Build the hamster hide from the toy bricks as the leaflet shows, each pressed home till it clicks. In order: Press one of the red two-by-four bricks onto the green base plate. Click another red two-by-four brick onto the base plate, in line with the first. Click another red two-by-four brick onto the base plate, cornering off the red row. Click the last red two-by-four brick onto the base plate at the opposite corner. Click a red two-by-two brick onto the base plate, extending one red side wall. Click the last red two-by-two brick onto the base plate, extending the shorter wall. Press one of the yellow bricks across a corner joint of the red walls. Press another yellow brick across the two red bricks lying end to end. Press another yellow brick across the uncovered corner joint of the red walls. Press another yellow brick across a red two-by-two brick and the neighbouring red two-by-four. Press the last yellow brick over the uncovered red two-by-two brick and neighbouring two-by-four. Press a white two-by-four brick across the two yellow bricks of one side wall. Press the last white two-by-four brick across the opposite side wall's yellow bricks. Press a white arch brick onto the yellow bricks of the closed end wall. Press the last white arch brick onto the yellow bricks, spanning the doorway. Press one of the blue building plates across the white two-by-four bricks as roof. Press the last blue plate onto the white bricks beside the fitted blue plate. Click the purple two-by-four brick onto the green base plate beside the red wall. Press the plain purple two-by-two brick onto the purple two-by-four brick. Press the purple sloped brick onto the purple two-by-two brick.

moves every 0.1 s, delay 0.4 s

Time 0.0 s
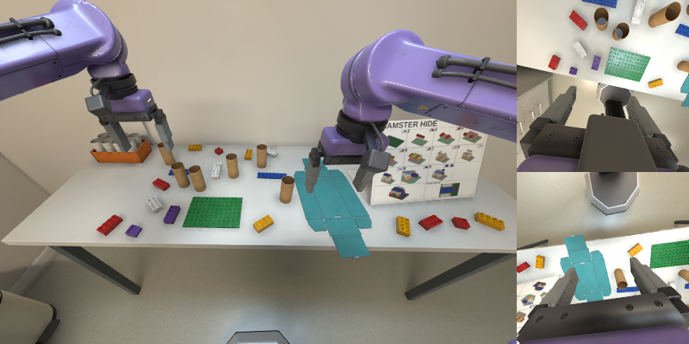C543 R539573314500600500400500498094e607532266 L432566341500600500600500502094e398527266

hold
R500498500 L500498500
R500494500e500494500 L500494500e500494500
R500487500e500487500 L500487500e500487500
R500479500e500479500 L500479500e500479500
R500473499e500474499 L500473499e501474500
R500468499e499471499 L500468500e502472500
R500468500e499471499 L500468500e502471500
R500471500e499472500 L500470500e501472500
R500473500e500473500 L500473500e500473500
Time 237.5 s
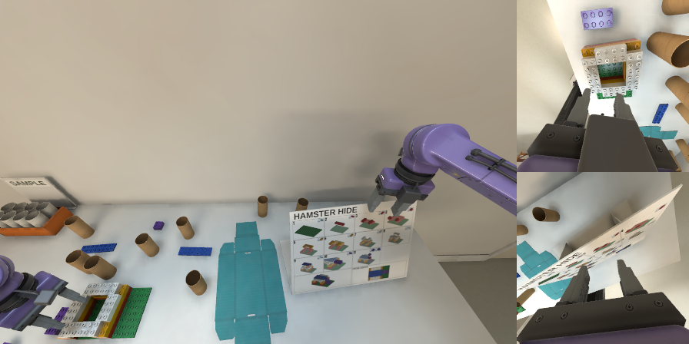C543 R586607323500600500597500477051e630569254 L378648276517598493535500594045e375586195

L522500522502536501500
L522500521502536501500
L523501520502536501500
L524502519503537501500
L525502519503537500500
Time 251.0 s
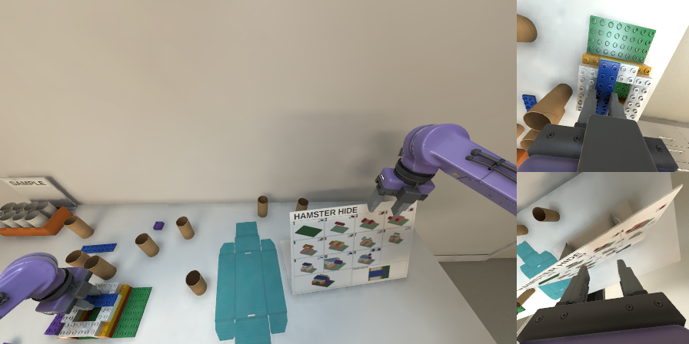C543 R586607323500600500597500477051e630569254 L376663284499600500503500400025e371587203

hold
hold
L500499501
L498494502
L496487505
L490477510
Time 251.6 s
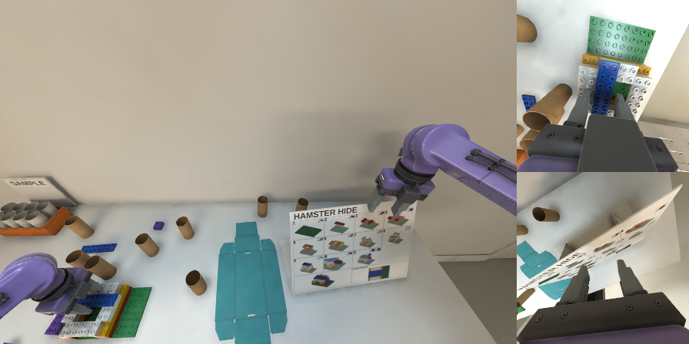C543 R586607323500600500597500477051e630569254 L376663284500600500503500400045e371587203

L484469517500499500500
L476466525
L469469532
L462477539500499500500
L458486543
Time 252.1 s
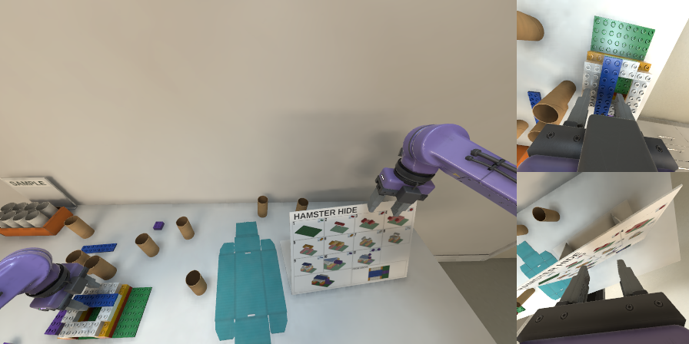C543 R586607323500600500597500477051e630569254 L374658286500600500503500400045e371587204

L456493546500498501500
L455497547500498501500
L454500547500498501500
L455503546
L457509544501498501500
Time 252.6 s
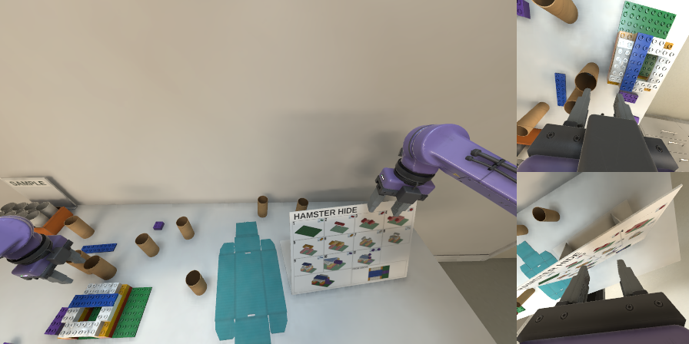C543 R586607323500600500597500477051e630569254 L359648301501600500504500400045e366584216

L461518540
L467530533
L474540525
L482547517
L488546510
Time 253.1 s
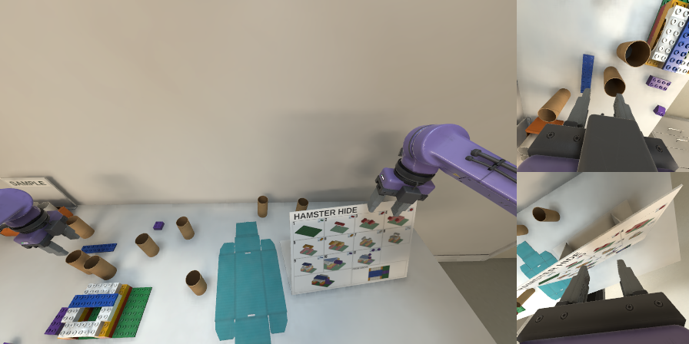C543 R586607323500600500597500477051e630569254 L341649321501600500507499400045e365579240

L492537505
L495525502500499501500
L498513500
hold
hold
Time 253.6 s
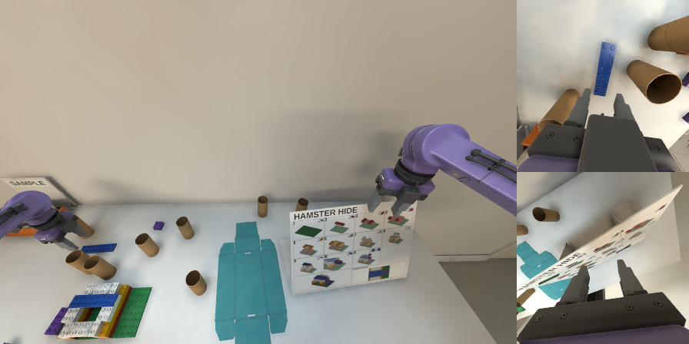C543 R586607323500600500597500477051e630569254 L332665330501600500508500400045e370581260

hold
hold
hold
hold
L500504500
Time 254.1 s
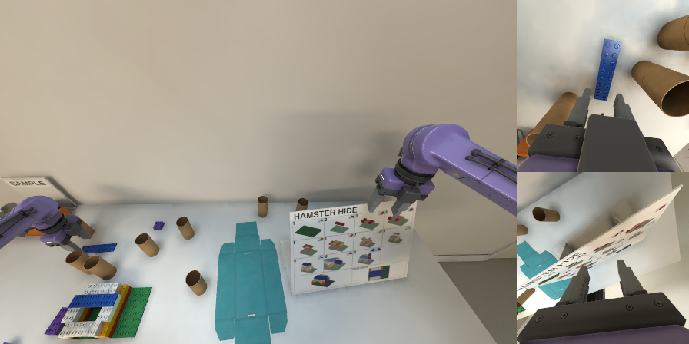C543 R586607323500600500597500477051e630569254 L331670330500600500509500400045e372584264

L499510500
L499517500
L499521500
L500521500
L500516500
L500509500
hold
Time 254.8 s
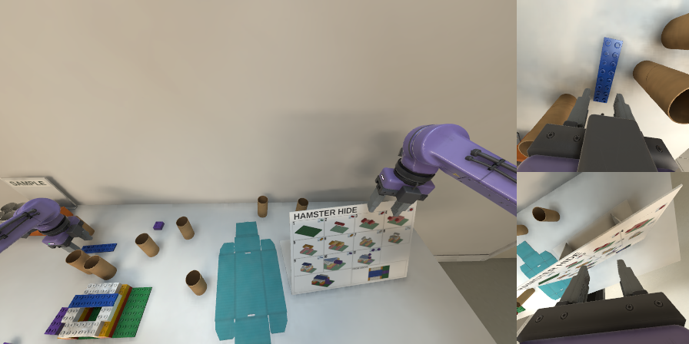C543 R586607323500600500597500477051e630569254 L331674330500600500509500400045e372585265

hold
hold
L500500500500501500469
hold
hold
hold
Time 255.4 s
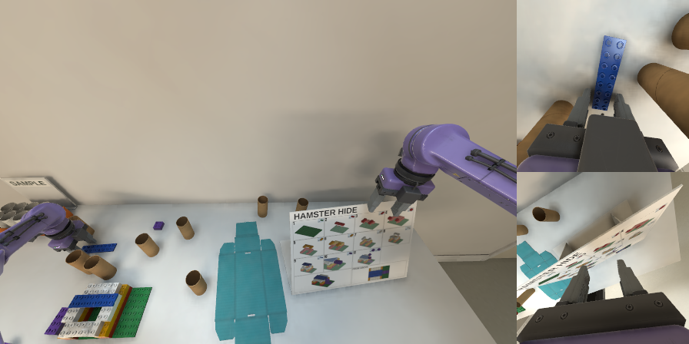C543 R586607323500600500597500477051e630569254 L331679330500600500509500400045e374589268

L501499500
L501494500
L501487499
L501474498e490488483
L502461495
L504447493
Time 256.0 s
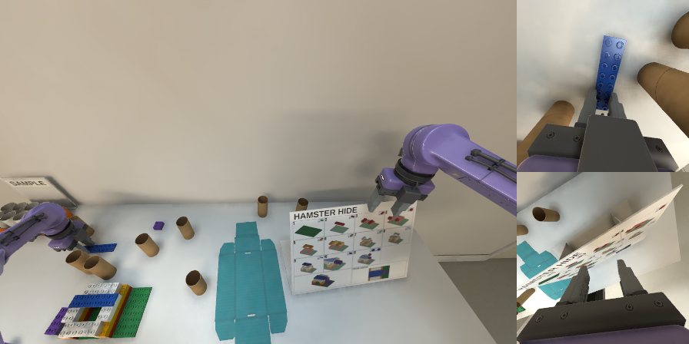C543 R586607323500600500597500477051e630569254 L331679330500600500508500400025e374589268

L505439490
L508439486
L512443480
L517454472
L523465463500501499500
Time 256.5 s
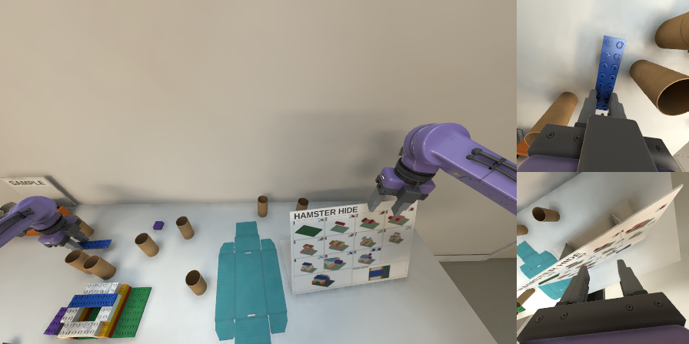C543 R586607323500600500597500477051e630569254 L332667329500600500508500400025e370582260

L528478454
L532487448499502499500e500516437
L535496445e505515438
L537502444499502499500
L538508445
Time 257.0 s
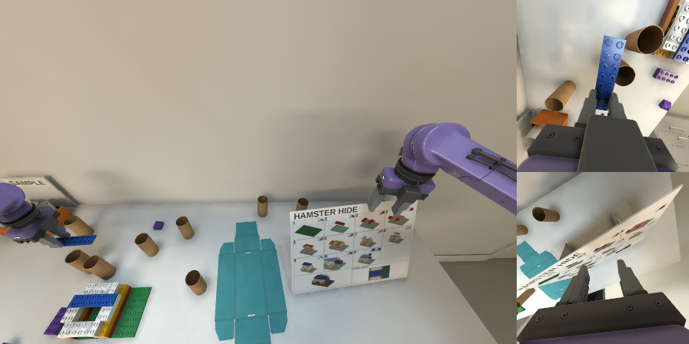C543 R586607323500600500597500477051e630569254 L336646322499600500508501400025e365578241

L539513446499502499500
L538520449
L536526452
L531530460499501499500
L525531468
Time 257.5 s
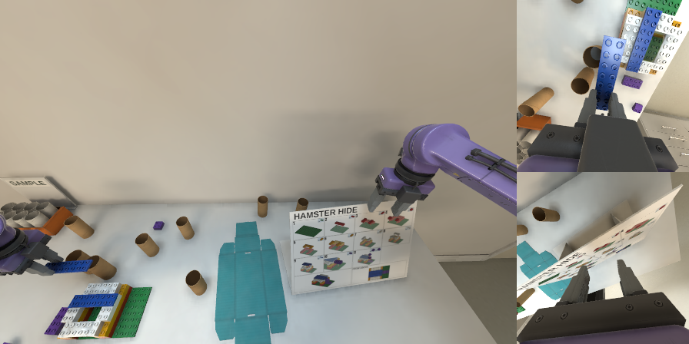C543 R586607323500600500597500477051e630569254 L351642298499600501505501400025e367586214

L517527479
L510520487
L505511494
L502505498
hold
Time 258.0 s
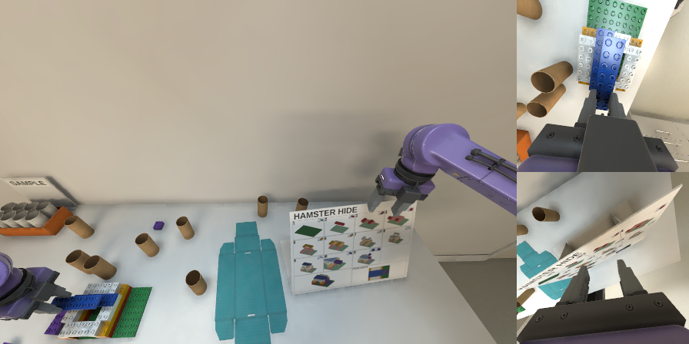C543 R586607323500600500597500477051e630569254 L365653279500600500503500400025e375590196

hold
hold
hold
hold
hold
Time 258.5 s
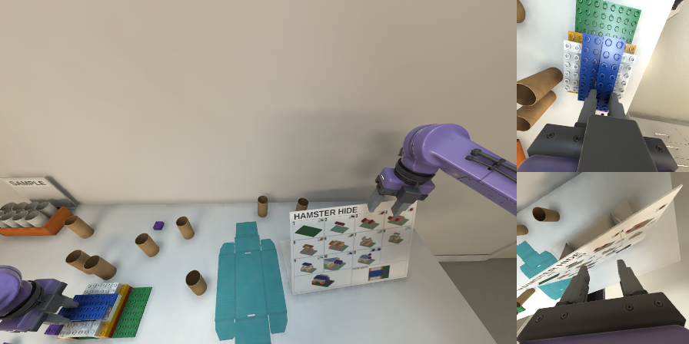C543 R586607323500600500597500477051e630569254 L368658276500600500503500400025e377591193

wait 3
L500504500500501500500
L499508499
L499510499e501506501
L499508500
L500506500
hold
L501501501
L500500502
L500500502
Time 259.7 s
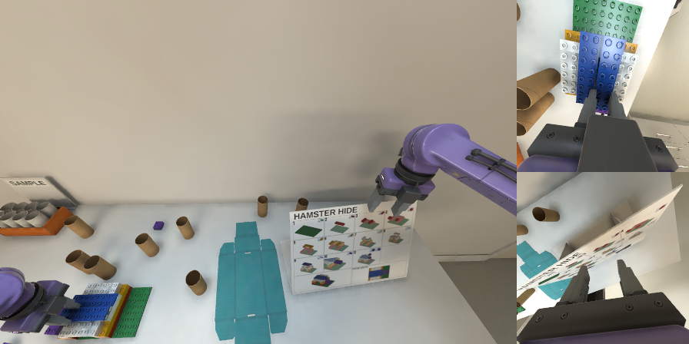C543 R586607323500600500597500477051e630569254 L368661275500600500502500400025e377592193

hold
L500501500
L500503500
L500504500
L500505500
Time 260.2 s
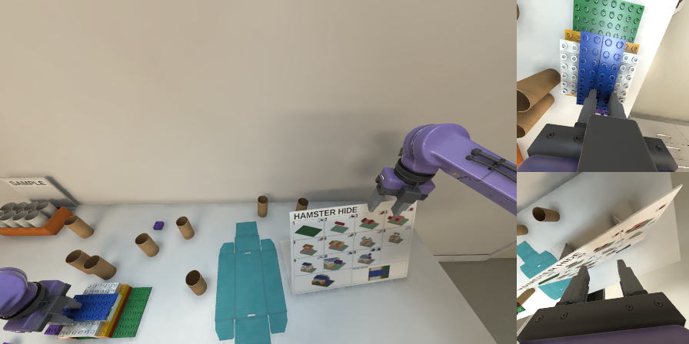C543 R586607323500600500597500477051e630569254 L367662276500600500502500400025e377592194

L500505500
hold
hold
L499501501
hold
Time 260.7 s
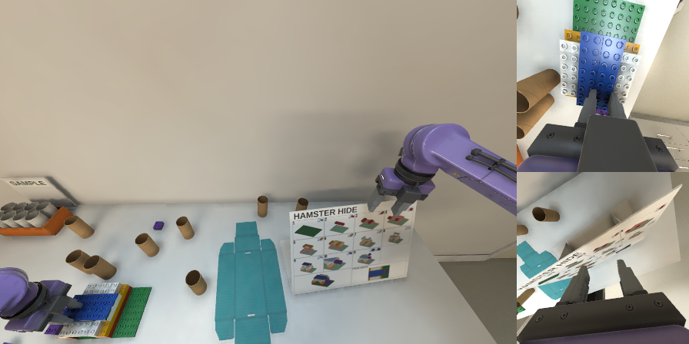C543 R586607323500600500597500477051e629569254 L367662276500600500502500400025e377592194

hold
hold
hold
L500500500
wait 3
L500500500500500500510
L500500500500500500508
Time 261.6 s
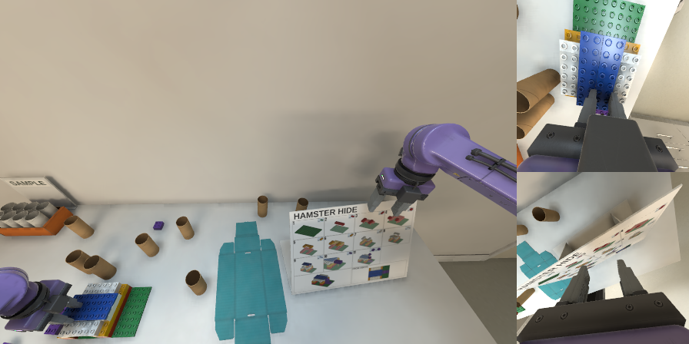C543 R586607323500600500597500477051e630569254 L367662276500600500502500400025e376592194

hold
hold
hold
L500499500
L500497499
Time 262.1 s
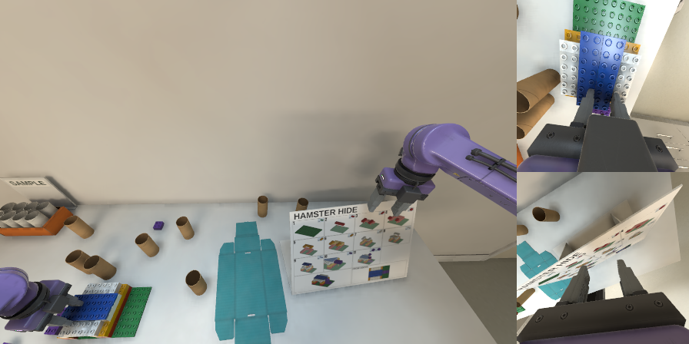C543 R586607323500600500597500477051e630569254 L367662276500600500502500400033e377592194

L500494499
L501492499
L501493500
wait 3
L504500500500500500476
L508500500
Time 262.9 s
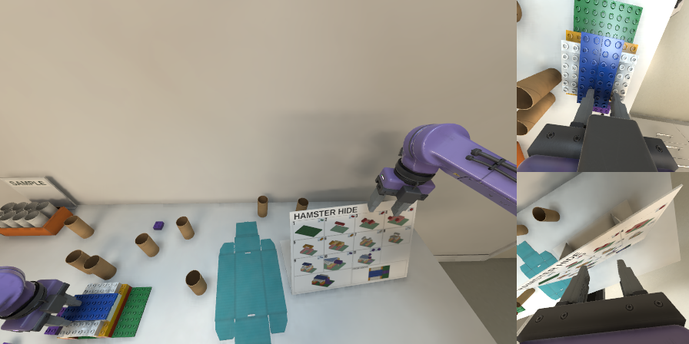C543 R586607323500600500597500477051e630569254 L368660276500600500502500400033e377592193

L515500500
L519500501
L519500501
L516500501
L510502500
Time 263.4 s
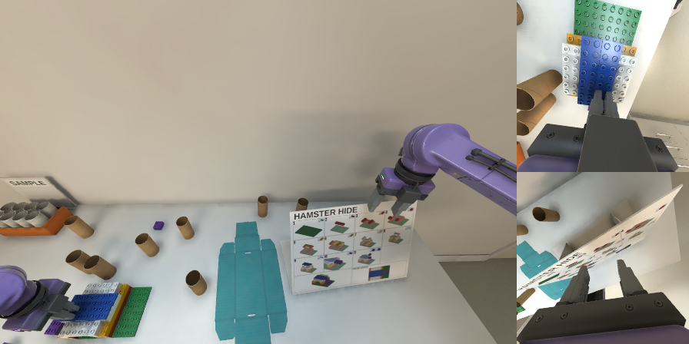C543 R586607323500600500597500477051e630569254 L369660276500600500502500400007e377591193

L504503500
L501504500
L500504500
L500506500
L500509500
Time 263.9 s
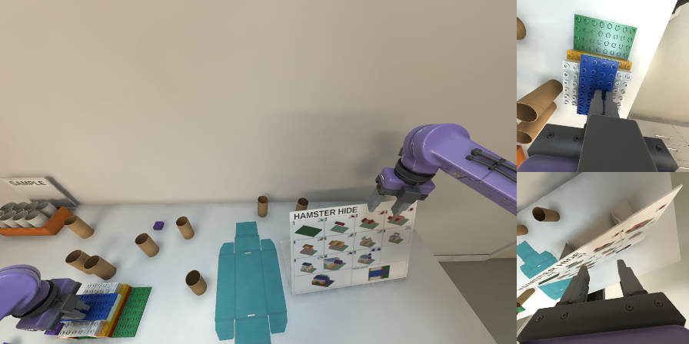C543 R586607323500600500597500477051e630569254 L376660276500600500502500400007e377590193

L500511500
L500513500e500505501
hold
hold
L500506499
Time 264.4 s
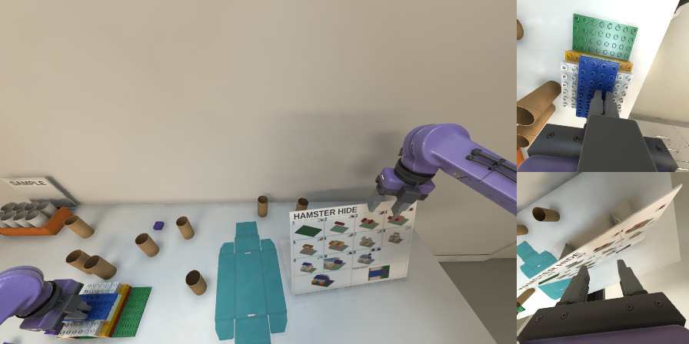C543 R586607323500600500597500477051e629569254 L375662277500600500502500400007e376591194

L500500499
L500496499
L500493500
L500492500
hold
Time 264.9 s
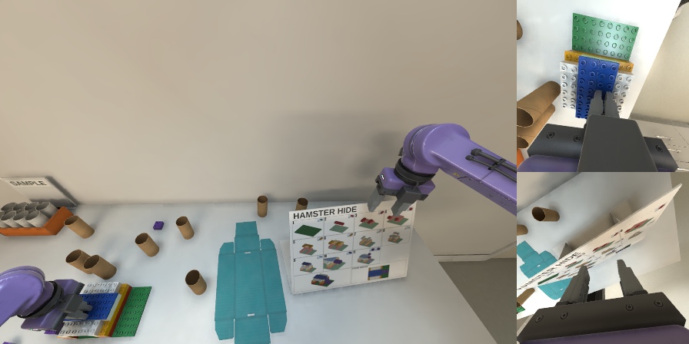C543 R586607323500600500597500477051e629569254 L375662277500600500502500400007e376591194

hold
hold
hold
L500500500500500500538
hold
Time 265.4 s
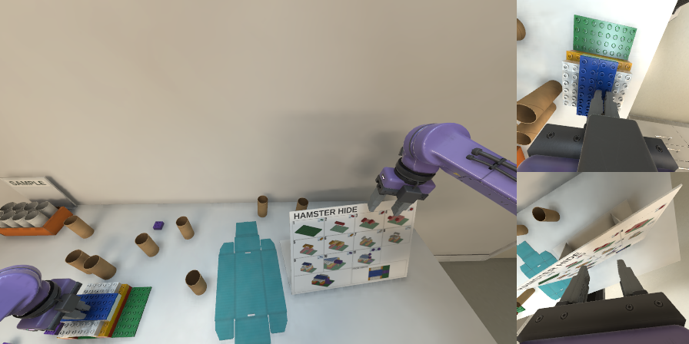C543 R586607323500600500597500477051e629569254 L376660276500600500502500400007e377591194

hold
L500500500
L498499501500499500500
L495496502500498500500
L488492505500493499500
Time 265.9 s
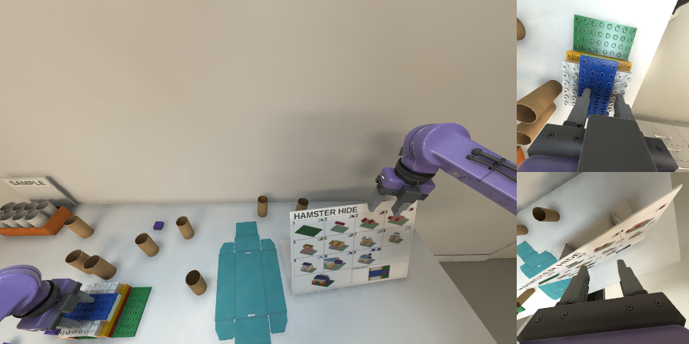C543 R586607323500600500597500477051e630569254 L376660276500600500502500400045e377591193

L479488509500488498500
L468489513500481497500
L459491517501475497500
L453496518501471496500e490501518
L452501517502468496500
L456505513502467496500
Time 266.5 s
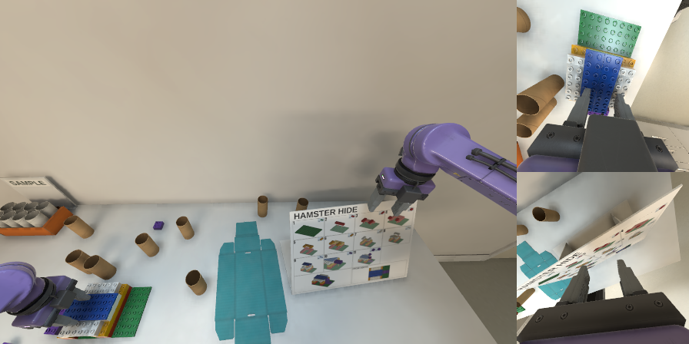C543 R586607323500600500597500477051e630569254 L372658278501600500509500400045e376590195

L461507508503466497500
L468508503503466497500
L475509498504466497500
L483510493504467497500
L490510489504467498500
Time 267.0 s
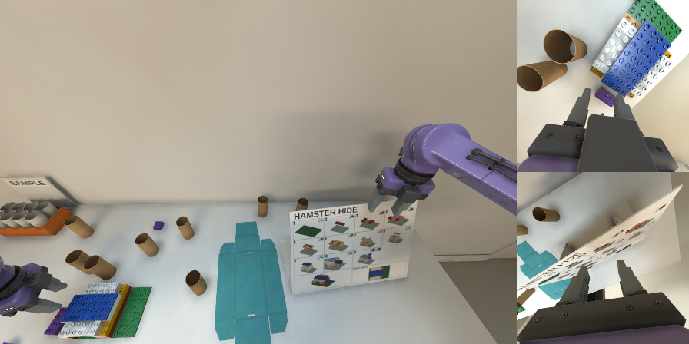C543 R586607323500600500597500477051e630569254 L354656284506600503548499412045e372590202

L498512485504467498500e512506479
L504514482504467499500e515507475
L508517481504468499500
L510518482504472499500
L510517484503477499500
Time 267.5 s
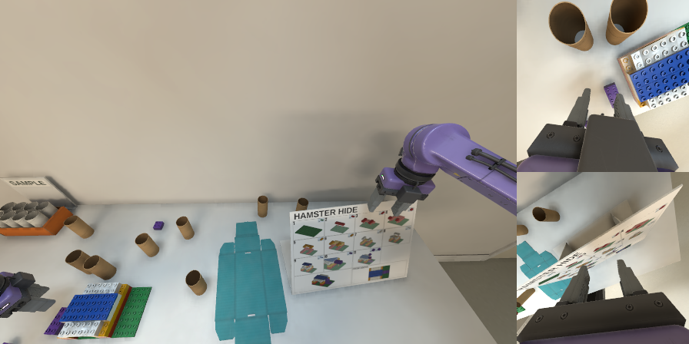C543 R586607323500600500597500477051e630569254 L344660284508599512584500446045e372590202

L508514488502484499500
L505509493501491500500
L503505497501496500500
hold
hold
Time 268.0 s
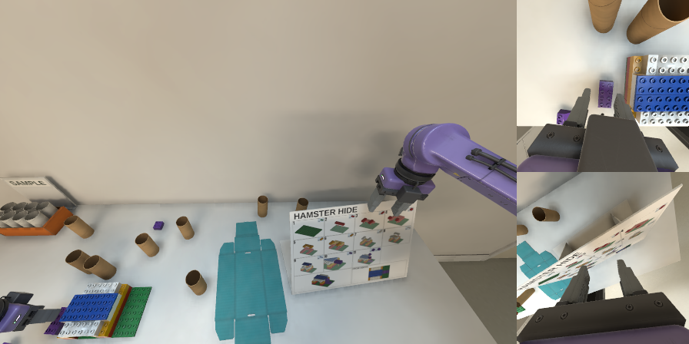C543 R586607323500600500597500477051e630569254 L346667276502598520599500488045e378592192

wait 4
L500504500
L500510499
L500517499e500508503
L500521499
L500520500
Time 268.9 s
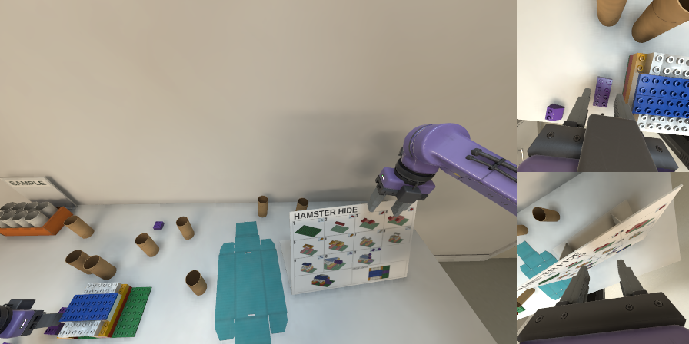C543 R586607323500600500597500477051e630569254 L348669275501598521600500496045e380592189

L500516499
L500509500
hold
hold
hold
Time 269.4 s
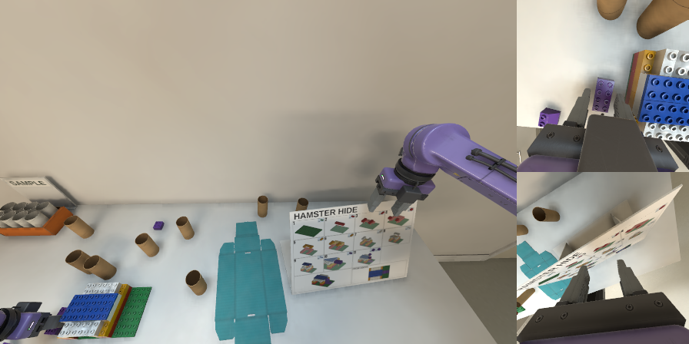C543 R586607323500600500597500477051e630569254 L348676274501598521600500496045e380595190

L500500500500500500475
hold
hold
hold
L500499500
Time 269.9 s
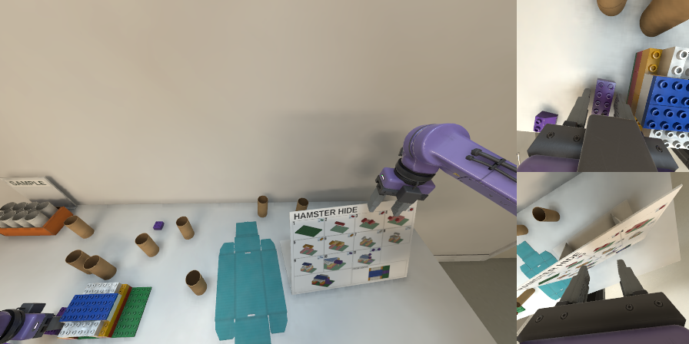C543 R586607323500600500597500477051e630569254 L348678274501598521600500496043e379595191

L500495500
L500487501500501500500
L500475504500504500500
L501463508500507500500e498492500
L502454515500512500500e495491504
L503451521500517500500e491491510
L505455528500524500500e486492518
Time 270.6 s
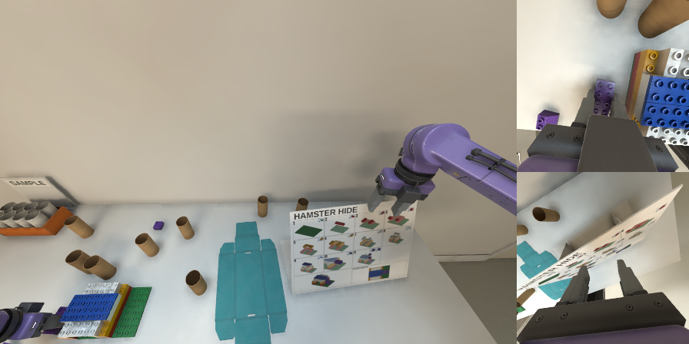C543 R586607323500600500597500477051e630569254 L348676274501598521600500496031e380595191

L509461532499529500500e483492524
L515469533500533500500e483495527
L521475531500534500500e485495526
L530483525500535500500e488496523
L538489519500535500500e491496518
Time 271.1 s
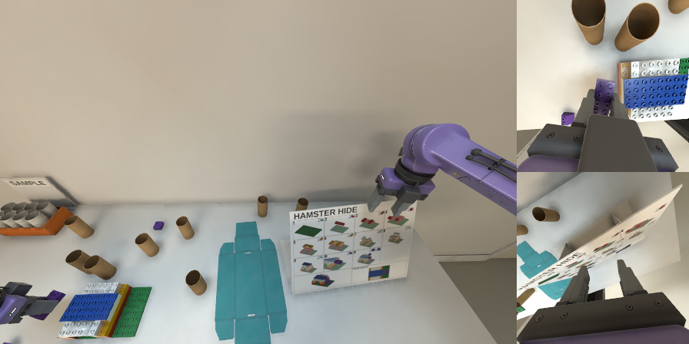C543 R586607323500600500597500477051e630569254 L349657282505598520596500473031e377591193

L546495510500535500500e495499511
L552500503500535500500e498501504
L557503494500534499500
L560506487500533499500
L560510479500531499500
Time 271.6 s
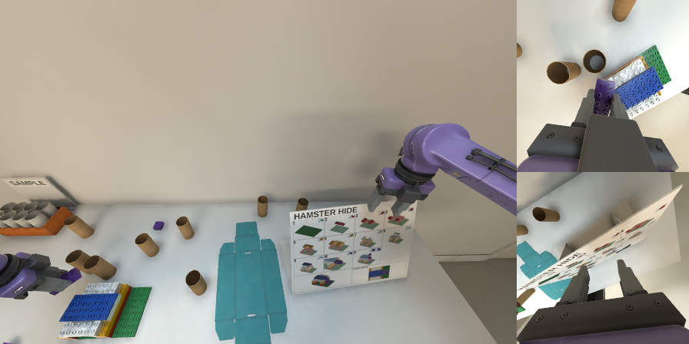C543 R586607323500600500597500477051e630569254 L360648293514598515571500430031e371589203

L558513476500529499500
L551516475500525499500
L542518477500521500500
L530516482500515500500
L519512488500509500500
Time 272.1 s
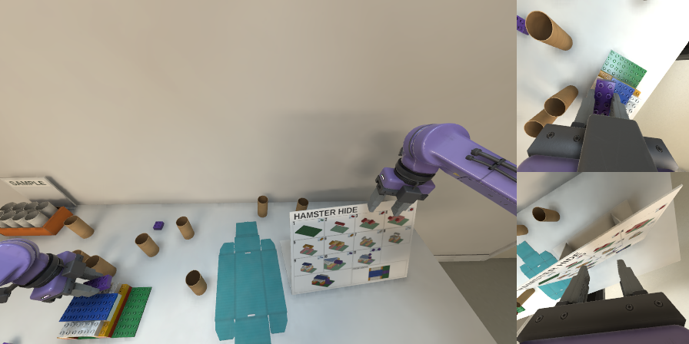C543 R586607323500600500597500477051e630569254 L385651289519598506529500404031e371589203

L509507494
L504503497499502500500
hold
hold
hold
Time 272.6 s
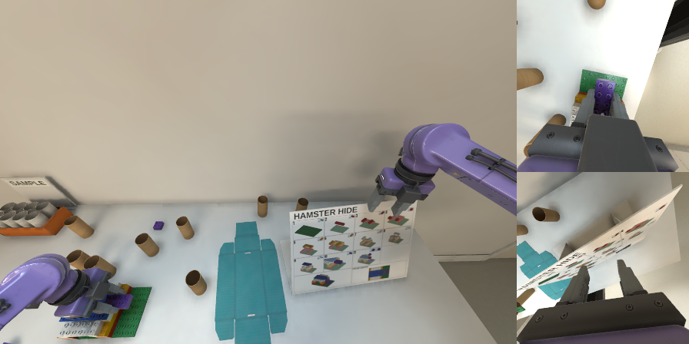C543 R586607323500600500597500477051e630569254 L399657281521598501504500400031e373589199

hold
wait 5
L500516500e500506501
L500531500
L500544500
L499543501
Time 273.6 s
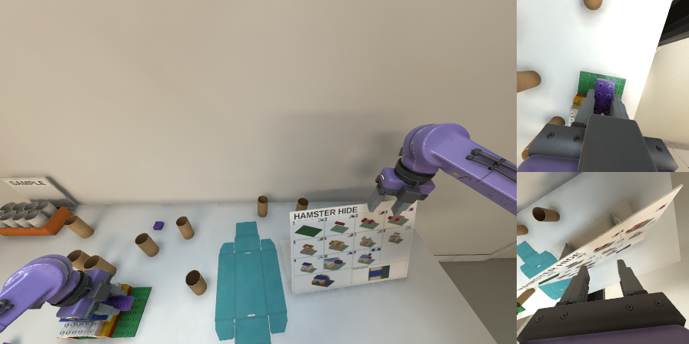C543 R586607323500600500597500477051e630569254 L400657281520598500503500400031e373589200

L499533500501500500500
L499521500
L499510500
L499505500
L499503500
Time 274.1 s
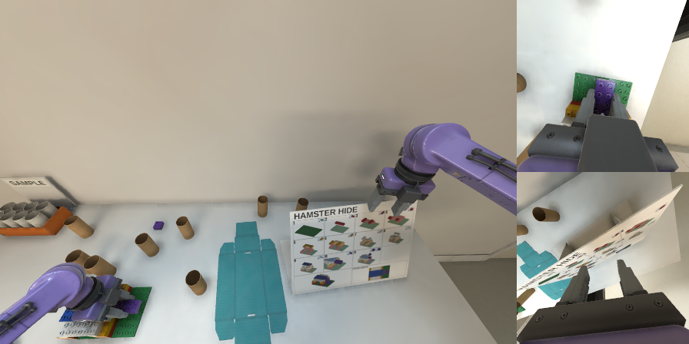C543 R586607323500600500597500477051e630569254 L400671281521598500503499400031e372591203

L500504500
L500505500
L500507500
L500510500
L500512500
